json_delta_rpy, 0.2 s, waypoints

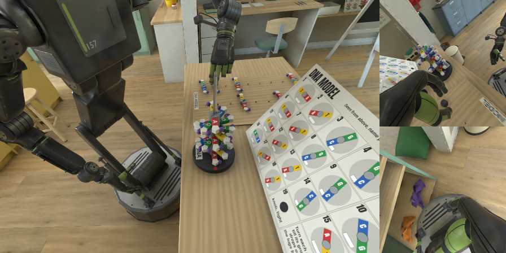R 120 -144 545, 10 87 -48, 43 -47 -77, 96, tips 15 -12 123, 21 106 124, 4 106 125, -13 107 122, -28 104 102. L 373 202 961, -8 -4 -100, -34 94 -1, 29, tips 15 -24 124, 23 -68 125, 6 -69 126, -10 -40 66, -21 -39 60. Base. Camera 620 -331 1307, -41 57 -71, 85 52 -8

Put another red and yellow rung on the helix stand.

{"right": {"position": {"x": 0.2, "y": -0.2, "z": -0.1}}, "left": {"position": {"x": -7.7, "y": 17.2, "z": -11.0}, "rotation": {"roll": 0.5, "pitch": -0.1, "yaw": -9.5}, "thumb": {"thumb_x": 0.2, "thumb_y": -0.5, "thumb_z": 0.0}, "index": {"index_x": 0.0, "index_y": 0.1, "index_z": 0.0}, "middle": {"middle_x": 0.0, "middle_y": 0.1, "middle_z": 0.0}, "ring": {"ring_x": 0.0, "ring_y": 0.0, "ring_z": -0.2}, "little": {"little_x": 0.2, "little_y": -0.1, "little_z": 0.2}}, "base": {"forward": 0.0, "left": -0.1, "turn_left": 0.0}}
